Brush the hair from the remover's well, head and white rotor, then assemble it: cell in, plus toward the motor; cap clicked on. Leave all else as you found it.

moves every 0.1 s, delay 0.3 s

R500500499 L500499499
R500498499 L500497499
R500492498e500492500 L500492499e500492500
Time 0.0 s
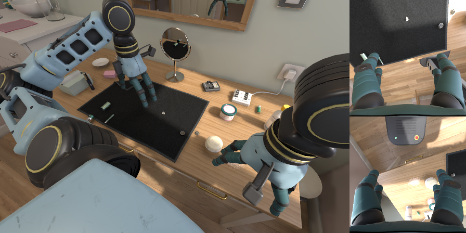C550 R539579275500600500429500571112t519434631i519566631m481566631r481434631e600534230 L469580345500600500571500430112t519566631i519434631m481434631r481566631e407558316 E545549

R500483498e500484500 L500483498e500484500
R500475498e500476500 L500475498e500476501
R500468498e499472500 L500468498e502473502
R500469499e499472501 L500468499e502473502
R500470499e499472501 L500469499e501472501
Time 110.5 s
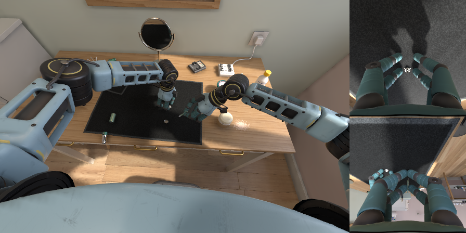C561 R516630325444582505490500400000t519493631i519506630m481508631r481492631e605577272 L490650352494600504545499589021t519519631i519481631m481481631r481519631e436565308 E506560

Lt500494500i500505500m500505500r500495500
Lt500494500i500506500m500505500r500495500
Lt500494500i500506500m500505500r500495500
Lt500494500i500506500m500503500r500499500
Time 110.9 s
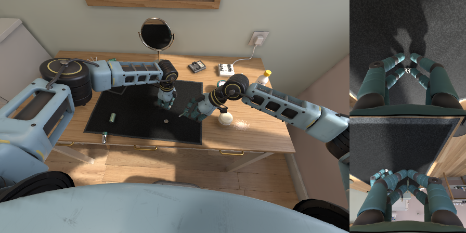C561 R516630325444582505490500400000t519493631i519506630m481508631r481492631e605577272 L489650351494600504545499589008t519511631i519487631m481486631r481514631e436565308 E506560

Lt500494499i500506499m500501499
Lt500495499i500507499
Lt500495498i500506497m500506498r500494498
Li500507497
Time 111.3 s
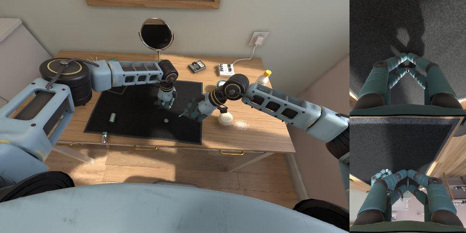C561 R516630325444582505490500400000t519493631i519506630m481508631r481492631e605577272 L489650351494600504545499589000t519505632i519492632m481489632r481511632e436565308 E506560

hold
hold
hold
hold
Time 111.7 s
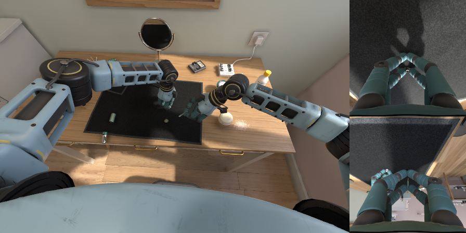C561 R516630325444582505490500400000t519493631i519506630m481508631r481492631e605577272 L489650352494600504545499589000t519504632i519492633m481490631r481510632e436565308 E506560

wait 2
L500498499
L500494499
L499486499
L499479498500499500500r500495498
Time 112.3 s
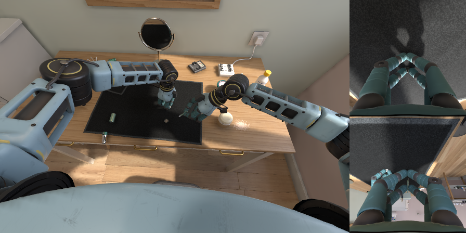C561 R516630325444582505490500400000t519493631i519506630m481508631r481492631e605577272 L489650351494600504545499589000t519504632i519492633m481490631r481510632e436565308 E506560

L498477488500495500500
L496479477500490500500
L494485464500485500500
L491491456500481500500
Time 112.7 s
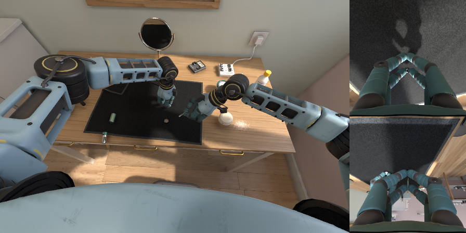C561 R516630325444582505490500400000t519493631i519506630m481508631r481492631e605577272 L489645351494600504545499589000t519504632i519492633m481490631r481510631e434563308 E506560

L490496451499478500500
L491499451499478500500e479496495
L493503461499483500500
L496506474499489500500
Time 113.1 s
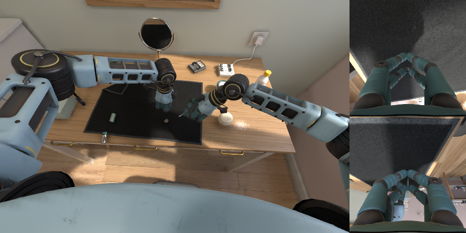C561 R516630325444582505490500400000t519493631i519506630m481508631r481492631e605577272 L487641338494600503525498597000t519504632i519492633m481490631r481510631e425559307 E506560

L498506487i500506497
Lt500496497
hold
Lt500497498i500506497
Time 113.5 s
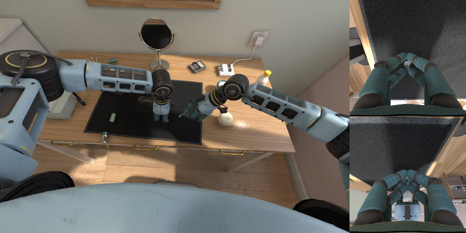C561 R516630325444582505490500400000t519493631i519506630m481508631r481492631e605577273 L485642328494600502510499599000t519504632i519492633m481490631r481510631e421559306 E506560

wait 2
L500504500500500501500i500505498
L500508502
L500511502501500501500t500497499
L500510502
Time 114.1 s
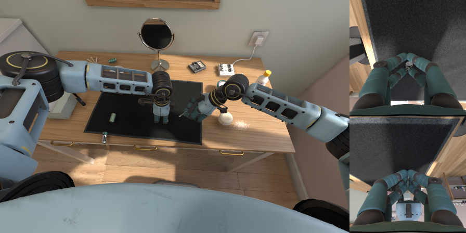C561 R516630325444582505490500400000t519493631i519506630m481508631r481492631e605577272 L485643327493600501510499600000t519504631i519492632m481490631r481510631e421559306 E506560

L500508500i500504498
L500506500t500497498
L500504499
Lt500498498
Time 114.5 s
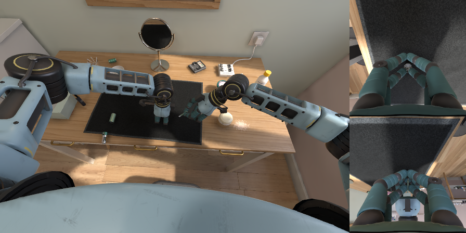C561 R516630325444582505490500400000t519493631i519506630m481508631r481492631e605577272 L486646328492600502510499600000t519505632i519492632m481490631r481510631e422561306 E506560

Lt500498499
hold
hold
L499500500
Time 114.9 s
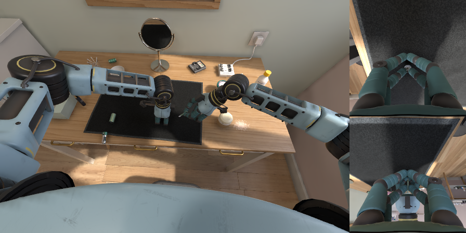C561 R516630325444582505490500400000t519493631i519506630m481508631r481492631e605577272 L486648328492600502510499600000t519505631i519492631m481490631r481510631e423562306 E506560

L499501500
hold
Lt500498499i500503498
L500499499t500503500i500498499m500501499r500499499
Lt500513500i500489500m500493500r500507500
Lt500519500i500484500m500489500r500512500
L500499499m500489500r500511500
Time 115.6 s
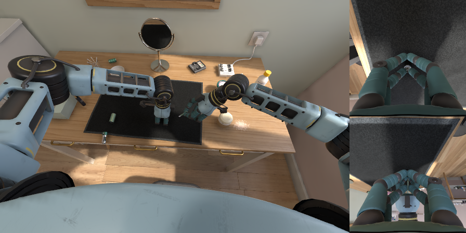C561 R516630325444582505490500400000t519493631i519506630m481508631r481492631e605577272 L486648328492600502510499600000t519505631i519492631m481490631r481510631e423562306 E506560

Lt500508500i500492500
Lt500502500i500497500
hold
Lt500499500i500501500
